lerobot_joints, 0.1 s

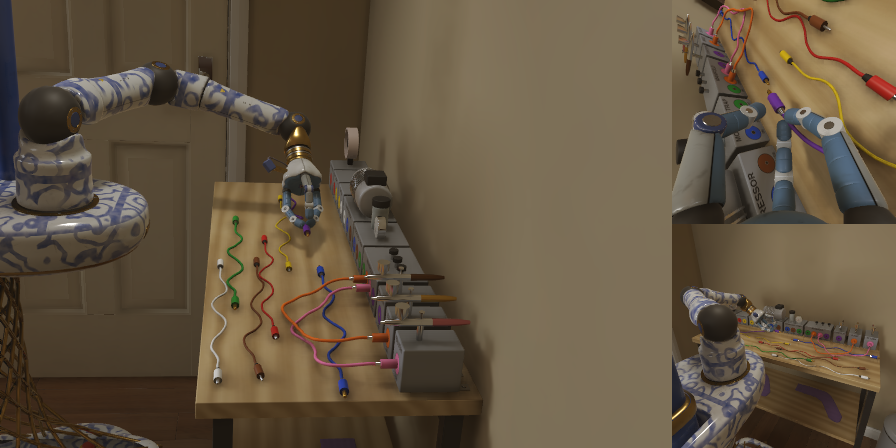R joints -67 86 -72 76 27 69 -84, 557 97 61, 8 -78 -62, -6 62 -78, 16, tips 0 -32 147, 11 3 147, -4 2 147. Torso joints 530. Base. Camera 405 -1501 660, 13 93 -35, 99 -11 6
{"j1.pos": -67.0, "j2.pos": 86.2, "j3.pos": -71.6, "j4.pos": 76.3, "j5.pos": 27.1, "j6.pos": 69.2, "j7.pos": -84.3, "grip.pos": 11, "thumb_x.pos": 0.0, "thumb_y.pos": -32.1, "thumb_z.pos": 147.1, "index_x.pos": 11.2, "index_y.pos": 2.6, "index_z.pos": 146.8, "middle_x.pos": -4.2, "middle_y.pos": 2.4, "middle_z.pos": 147.0, "t1.pos": 529.7, "forward.pos": 0.0, "left.pos": 0.0, "turn_left.pos": 0.0}

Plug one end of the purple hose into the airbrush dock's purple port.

{"j1.pos": -71.4, "j2.pos": 84.5, "j3.pos": -72.1, "j4.pos": 88.2, "j5.pos": 25.6, "j6.pos": 57.0, "j7.pos": -91.4, "grip.pos": 9, "thumb_x.pos": 0.0, "thumb_y.pos": -32.1, "thumb_z.pos": 147.1, "index_x.pos": 3.7, "index_y.pos": 2.4, "index_z.pos": 143.8, "middle_x.pos": 6.0, "middle_y.pos": 0.4, "middle_z.pos": 141.5, "t1.pos": 528.9, "forward.pos": 0.0, "left.pos": 0.0, "turn_left.pos": 0.0}
